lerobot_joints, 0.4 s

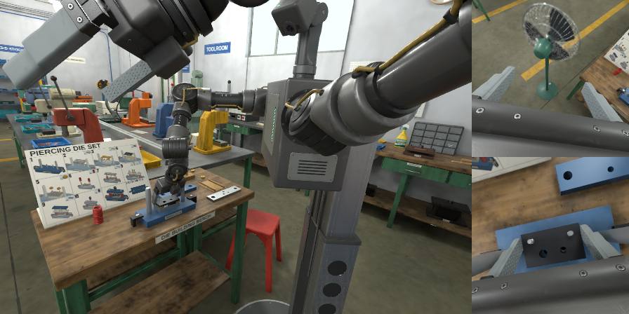R joints 93 -1 -133 100 -71 -21 56, 522 -163 70, 36 -34 -87, -68 -73 0, 93. L joints 28 116 14 140 -65 4 -39, 409 449 531, 80 4 -60, -6 -99 -15, 110. Torso joints 796. Base. Camera 237 702 536, -1 -96 -29, -100 -1 6
{"right_j1.pos": 93.4, "right_j2.pos": -0.9, "right_j3.pos": -133.3, "right_j4.pos": 99.9, "right_j5.pos": -71.0, "right_j6.pos": -21.3, "right_j7.pos": 56.2, "right_grip.pos": 85, "left_j1.pos": 27.9, "left_j2.pos": 116.4, "left_j3.pos": 14.0, "left_j4.pos": 140.4, "left_j5.pos": -65.3, "left_j6.pos": 3.9, "left_j7.pos": -38.6, "left_grip.pos": 100, "t1.pos": 796.0, "forward.pos": 0.0, "left.pos": 0.0, "turn_left.pos": 0.0}

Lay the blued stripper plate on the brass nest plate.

{"right_j1.pos": 93.3, "right_j2.pos": -1.1, "right_j3.pos": -133.3, "right_j4.pos": 99.7, "right_j5.pos": -71.2, "right_j6.pos": -21.4, "right_j7.pos": 56.3, "right_grip.pos": 99, "left_j1.pos": 27.8, "left_j2.pos": 116.4, "left_j3.pos": 14.0, "left_j4.pos": 140.3, "left_j5.pos": -65.2, "left_j6.pos": 3.9, "left_j7.pos": -38.6, "left_grip.pos": 100, "t1.pos": 795.8, "forward.pos": 0.0, "left.pos": 0.0, "turn_left.pos": 0.0}
